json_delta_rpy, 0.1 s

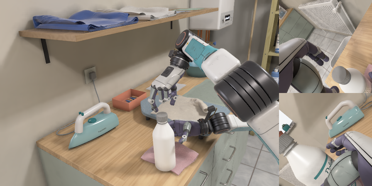R 499 354 975, -29 96 -8, 96 28 -4, 93, tips 15 -10 122, 21 104 119, 4 105 123, -13 106 119, -29 102 98. L 488 384 1117, -3 -3 -100, 0 -100 3, 56, tips 15 -12 122, 24 -83 123, 6 -84 123, -8 -32 78, -18 -32 71. Camera -94 780 1459, 82 -43 -39, -48 -87 -5

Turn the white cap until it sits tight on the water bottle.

{"right": {"position": {"x": -1.6, "y": 7.9, "z": -0.3}}, "left": {"position": {"x": 0.0, "y": 0.1, "z": 0.0}}}
